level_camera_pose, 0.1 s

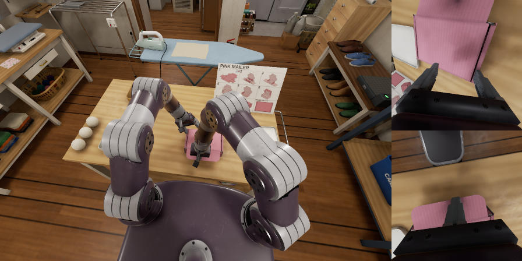R 15 779 326, -8 100 1, -99 -8 10, 0. L -15 748 485, 44 90 -5, -89 44 10, 84. Base. Camera 849, 0 84 54, 100 0 0
R504695331492600501401492510000 L496687371544590495411544510084 B500500500

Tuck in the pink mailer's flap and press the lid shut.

R504702332493600501401492510000 L496689371545589495412546509085
